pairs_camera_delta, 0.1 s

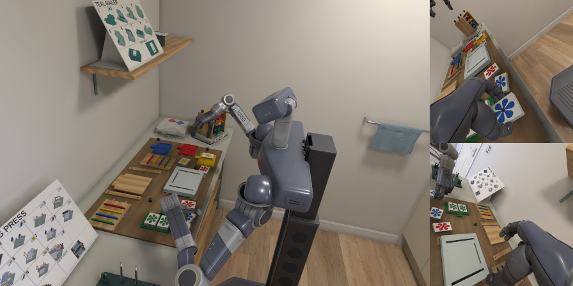R -74 -39 1611, -30 90 33, -78 -4 -63, 77, tips 15 1 124, 24 93 125, 6 93 125, -10 40 66, -22 39 60. L -145 355 1323, -9 87 48, -18 46 -87, 45, tips 15 -16 124, 24 -77 125, 6 -76 125, -10 -40 62, -21 -39 56. Base. Camera 1024, 9 -87 -48

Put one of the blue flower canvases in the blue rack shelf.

R: position x=+0 y=+0 z=+0 thumb thumb_x=+0 thumb_y=+0 thumb_z=+0 index index_x=+0 index_y=-1 index_z=+0 middle middle_x=+0 middle_y=+0 middle_z=+0 ring ring_x=+0 ring_y=+0 ring_z=-1 little little_x=+0 little_y=+0 little_z=-1 | L: position x=+4 y=-26 z=-14 rotation rx=+0.0 ry=+0.1 rz=-0.1 grip=-15 thumb thumb_x=+1 thumb_y=-14 thumb_z=-2 index index_x=-1 index_y=+7 index_z=-1 middle middle_x=+0 middle_y=+7 middle_z=-2 ring ring_x=+0 ring_y=+0 ring_z=-3 little little_x=+0 little_y=+0 little_z=-1 | base forward=+0 left=+0 turn_left=+0.0
